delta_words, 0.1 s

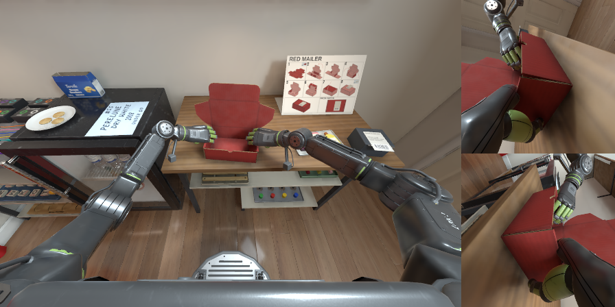R 126 529 504, -4 79 61, -99 -13 10, 34, tips 15 34 124, 21 84 125, 4 82 125, -13 78 122, -27 74 109. L -111 533 526, 18 80 58, -98 16 7, 4, tips 14 -49 121, 20 -66 125, 4 -69 124, -12 -71 122, -28 -74 110. Base. Head 0 50. Camera 1377, 0 77 64, 100 0 0

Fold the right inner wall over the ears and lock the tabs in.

R right 2 up 2 away 2 tipaway 0 close 34t504531484i500480497m500490498r501495499l500506500 L left 2 down 20 near 1 tipaway 1 tipleft 1 close 3t506472482i499521492m500505498r500506499l500502500
